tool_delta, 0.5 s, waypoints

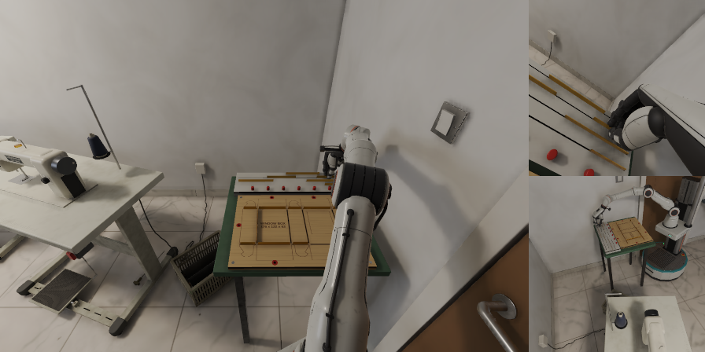R 312 623 870, -1 100 -1, 0 1 100, 0, tips 22 57 176, 34 75 177, 8 75 177, -14 58 83, -30 58 75. Base. Head -23 36. Camera 1473, 0 59 81, 100 0 0

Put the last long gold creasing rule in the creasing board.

R500498479500500500500t501516494i498494498m500492496r499503497l500501498 B500500500
